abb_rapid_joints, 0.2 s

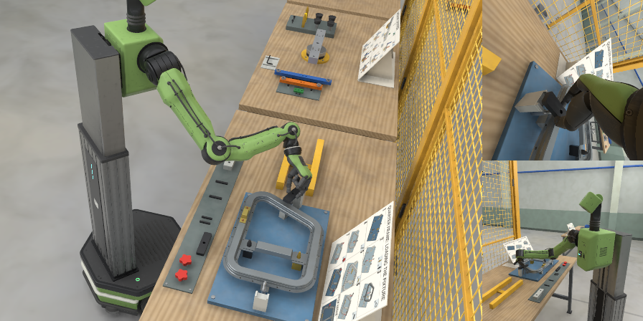R joints 12 50 83 -102 45, 379 -610 92, -49 -20 -85, 35 -94 2, 13, tips 15 28 124, 15 66 126, 7 45 63, -11 44 56. Torso joints 777. Base. Camera -646 -1652 1403, 46 62 -63, 84 -54 8
MoveAbsJ [12.1,49.9,83.4,-101.8,44.7], vmax, fine, tool0;
g_MoveTo 12.7;
Set_thumb [15.2,27.5,123.9];
Set_index [15.1,65.5,125.9];
Set_middle [6.9,44.9,63.0];
Set_ring [-10.7,43.5,56.0];
Set_torso [776.9];
Set_base [0.0,0.0,0.0];

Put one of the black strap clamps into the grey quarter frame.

MoveAbsJ [12.4,49.5,82.5,-101.4,45.1], vmax, fine, tool0;
g_MoveTo 0.0;
Set_thumb [16.3,40.0,120.4];
Set_index [16.6,53.4,122.6];
Set_middle [6.9,45.0,63.0];
Set_ring [-10.7,43.6,56.0];
